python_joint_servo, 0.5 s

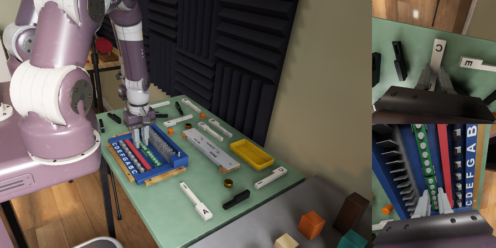R joints -42 32 39 96 -1 13 -47, 314 41 18, 0 -1 -100, -100 -1 0, 22. L joints 12 29 43 97 0 11 -103, 377 258 16, 0 0 -100, 100 0 0, 22. Torso joints 701. Base. Camera 16 -668 541, 48 71 -50, 84 -54 5
right.servo_j([-0.739, 0.561, 0.676, 1.676, -0.022, 0.230, -0.819])
right.gripper.move(0.022)
left.servo_j([0.214, 0.501, 0.758, 1.689, 0.006, 0.198, -1.791])
left.gripper.move(0.022)
torso.move(0.701)
base.move(0.000, 0.000, 0.000)

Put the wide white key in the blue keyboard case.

right.servo_j([-0.739, 0.507, 0.661, 1.710, -0.019, 0.264, -0.823])
left.servo_j([0.220, 0.442, 0.745, 1.729, 0.026, 0.223, -1.816])
left.gripper.move(0.015)
